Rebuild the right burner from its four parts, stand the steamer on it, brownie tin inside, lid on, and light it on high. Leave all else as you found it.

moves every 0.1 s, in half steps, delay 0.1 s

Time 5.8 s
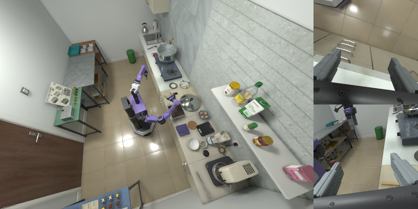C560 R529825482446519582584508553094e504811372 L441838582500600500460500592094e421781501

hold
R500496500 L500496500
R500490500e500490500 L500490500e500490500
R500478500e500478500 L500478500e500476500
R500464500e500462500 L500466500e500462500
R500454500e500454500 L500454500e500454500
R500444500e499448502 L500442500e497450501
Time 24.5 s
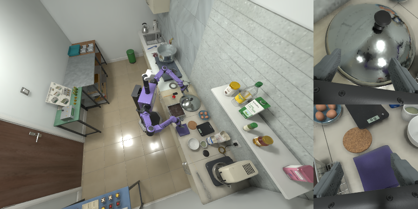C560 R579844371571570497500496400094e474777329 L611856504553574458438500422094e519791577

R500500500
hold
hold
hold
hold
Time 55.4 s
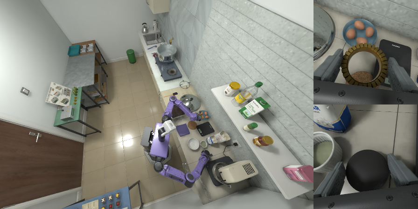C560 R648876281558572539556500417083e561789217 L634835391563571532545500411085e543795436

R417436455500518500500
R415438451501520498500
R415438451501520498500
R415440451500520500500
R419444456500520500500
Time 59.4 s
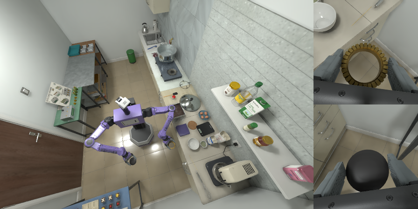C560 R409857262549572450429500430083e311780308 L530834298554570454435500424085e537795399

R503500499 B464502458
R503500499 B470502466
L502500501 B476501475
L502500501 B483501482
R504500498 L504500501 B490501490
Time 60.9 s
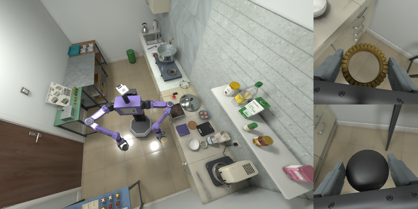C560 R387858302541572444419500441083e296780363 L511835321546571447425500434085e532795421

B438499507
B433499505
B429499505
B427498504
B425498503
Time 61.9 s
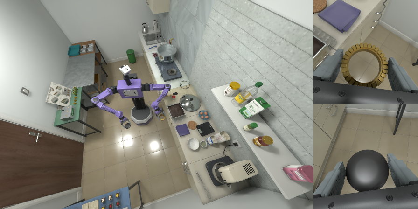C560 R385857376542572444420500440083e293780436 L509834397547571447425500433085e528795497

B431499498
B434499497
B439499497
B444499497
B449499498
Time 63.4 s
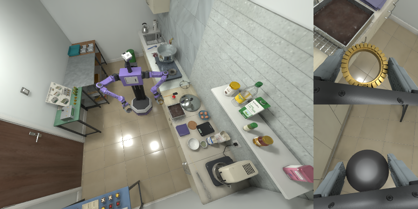C560 R387858434544572447423501436083e292780490 L510835460550571450429500430085e525795559

R502492511497500501500 L503492514 B459498544
R502494508 B450497552
R499496504 L498494506 B443497561
L498496503 B437496569
R501496503 L498496506 B433495575
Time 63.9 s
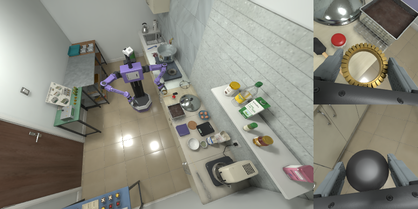C560 R410858461554572456436500423083e306780498 L525835511558571460443500418085e520795613

B430495580
B429495580
B429495579
B432495578
B436495573
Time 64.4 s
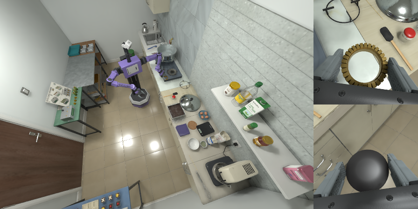C560 R433857508564572473461500408083e323780512 L529834589567571478469500405085e495796685

B441496567
B447496558
B455497549
R498502496 L499498494 B465498538
R499502494 L500500493 B475499525
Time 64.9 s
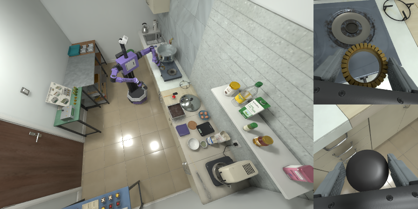C560 R440857545569572486481499402083e333780525 L517834644571570492490499401085e464796730

B486499513
R498502492 L502502489
R499502494
hold
hold
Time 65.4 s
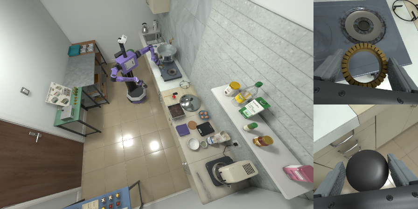C560 R440858547569572488483500401083e332780527 L515835647571571494492500400085e461795733

hold
hold
hold
hold
hold
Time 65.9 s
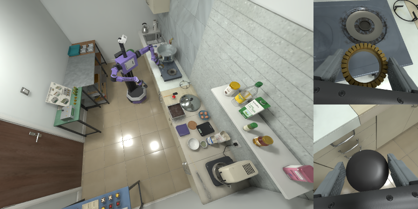C560 R440858548569572488484500401083e332780527 L515835648571571494492500400085e461795734

hold
L539512499
L580528498
L612540497
L616540498
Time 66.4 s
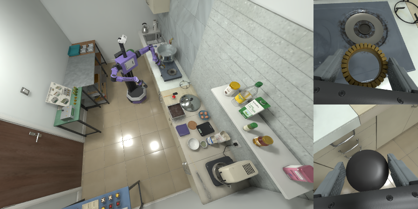C560 R440857548569572488484500401083e332780527 L527839648570571495492500400085e463793731

L615540500
L614538499
L614540499
L612544497
L604554499
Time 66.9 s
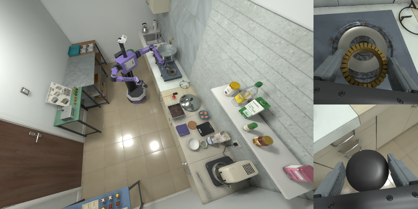C560 R440857548569572488484500401083e332780527 L553849647570571495492500400085e470788718

L589566499
L560574499
L532572499
L510550499
L502522501
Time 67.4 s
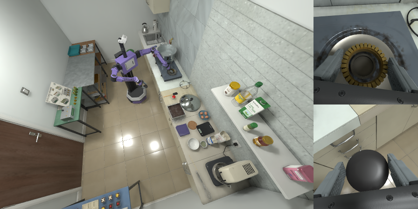C560 R440858548569572488484500401083e332780527 L566864647571571494492500400085e475792706

hold
hold
L499498502
hold
L502502501
L503508502
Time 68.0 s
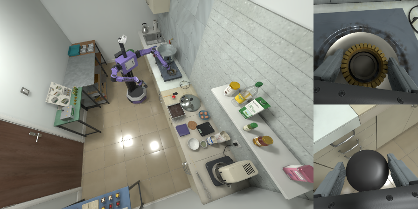C560 R440858548569572488484500401083e332780527 L567865647571571494492500400085e475792706

L504514501
L502518501
L500514500
hold
hold
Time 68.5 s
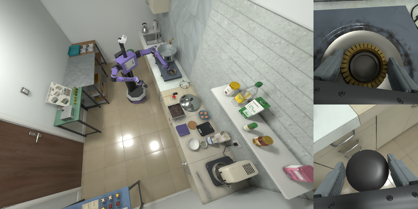C560 R440857548569572488484500401083e332780527 L567868647571570494492500400085e475793704

L498502499500498500510
L500502500
hold
hold
hold
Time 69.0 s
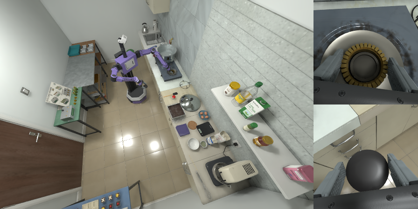C560 R440857548569572488484500401083e333780527 L567868647571570495493500400085e476793704

hold
R497498493500502500500 L500496500
R481494456500514500500 L500470500
R464488414500528500500 L498438499499502502500
R452484384500538500500 L501412488495506504500
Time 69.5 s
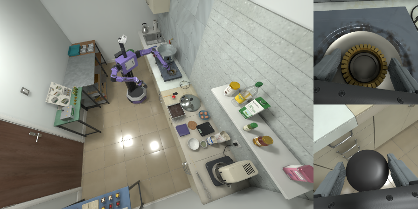C560 R438857541568572483476500403083e329780527 L568865647571571495493500400094e475792705

R448484376500540500500 L502400472491510506500
R448482376500540500500 L505394456485516512500
R450486383500538500500 L508392441480522516500
R466490420500526500500 L509390432477528516500
R482496462 L508388431476528518500
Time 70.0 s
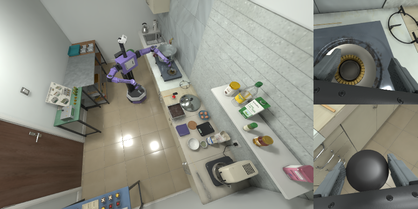C560 R426853515560572465450500414083e317780526 L568841637562575477480487403094e474786706

R497498491497504501500 L502388432476528518500
L494388433475530519500
R502498501 L480388436473530518500
L467388442473530518500
L449390447473530518500
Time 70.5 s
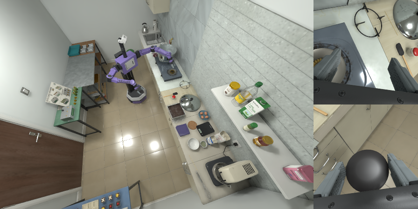C560 R426853514559572463448499414083e317780526 L566816622542576450463465414094e475781699

L437392451473530518500
L424400459475530519500
L415404465475530519500
L406408471476528518500
L400410474476528518500
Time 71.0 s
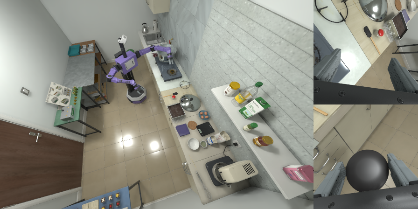C560 R426853514560572463448499414083e317780526 L547790612516567427451441436094e474777700

L397412475478528519500
L403416476479526517500
L433444485485518512500
L467474492493510507500
hold
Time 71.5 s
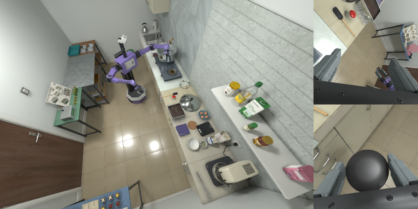C560 R426853514560571463448499414083e317780526 L531777608498558419449430451094e472775704

hold
hold
hold
hold
hold
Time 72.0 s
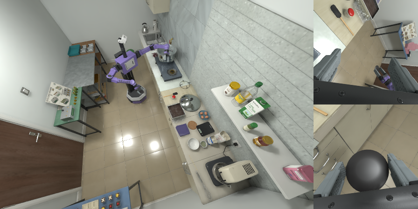C560 R426853514560572463448499414083e317780526 L531777608497558419449429451094e472775703

L499502502
hold
hold
hold
B500500500
B501500504
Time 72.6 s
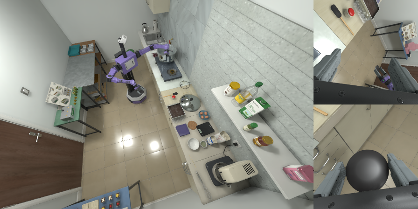C560 R426853514560572463448499414083e317780526 L531777608497558419449429451094e472775704

B504500512
B507500523
R502500501 L503500502 B509500535
R503500502 B512501545
L503500507 B515501552
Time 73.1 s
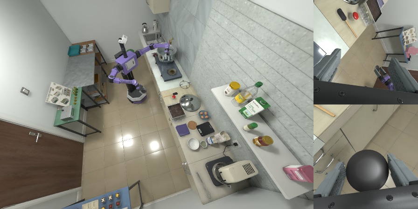C560 R442853519563571469457499410083e330780522 L538777623505558419454429446094e471775711

B517501560
R502500501 B519501568
L499500502500498500500 B522502576
B524502582
R503500502 B525503587
